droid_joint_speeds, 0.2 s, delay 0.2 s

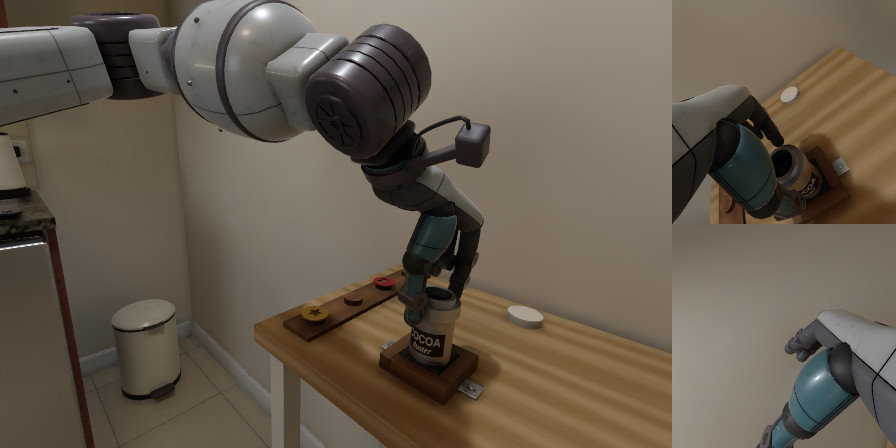R joints 82 31 2 136 20 -88 120, 708 -295 1298, 82 55 13, 57 -82 -11, 119, tips 21 -14 152, 30 130 154, 6 130 155. L joints 148 26 -102 119 67 -77 91, 671 -77 960, 3 1 -100, -99 12 -3, 43, tips 22 -14 154, 22 -102 155, 9 -54 93. Torso joints 290. Base. Camera 312 -223 1139, 73 64 -24, 66 -75 3

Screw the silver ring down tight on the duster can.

[0.00, 0.00, 0.01, 0.01, 0.01, -0.01, 0.00, 0.00, 0.000, 0.000, 0.000, 0.000, 0.000, 0.000, 0.000, 0.000, 0.000, 0.11, -0.46, -0.13, -0.45, 0.72, -0.75, 1.47, 0.63, 0.000, 0.000, 0.000, 0.000, 0.000, 0.000, 0.000, 0.000, 0.000, -0.001, 0.000, 0.000, 0.00]
